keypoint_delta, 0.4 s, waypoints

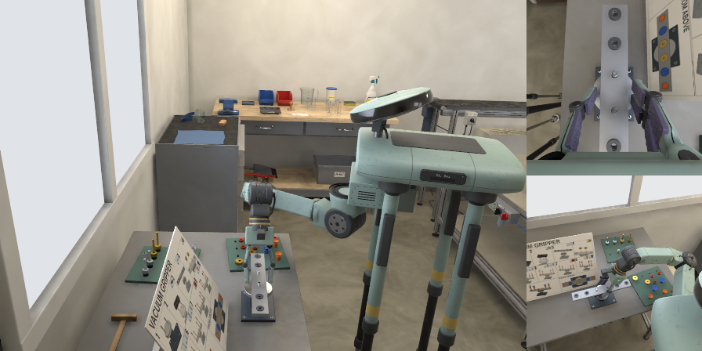R 16 756 1124, 2 88 -47, -100 0 -4, 56. Base. Camera 860, 1 36 93, 100 -4 0

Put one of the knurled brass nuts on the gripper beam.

R496469510485502504516502505 B500500500
